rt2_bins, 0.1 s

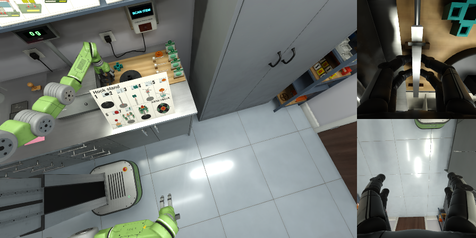R 579 -210 142, 0 0 -100, 0 100 0, 126, tips 18 -74 147, 18 74 147, -18 74 147, -18 -74 147. L 355 682 38, 0 -14 -99, 100 1 0, 9, tips 18 12 146, 18 -13 146, -18 -13 146, -18 13 146. Base. Camera 686 -49 1032, 6 31 -95, 97 -25 -2

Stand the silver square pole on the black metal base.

0 128 128 128 128 128 128 0 128 128 128 128 128 128 128 128 128 128 128 128 128 128 134 128 128 128 255 128 128 128 128 128 128 128 128 128 128 128 128 128 128 128
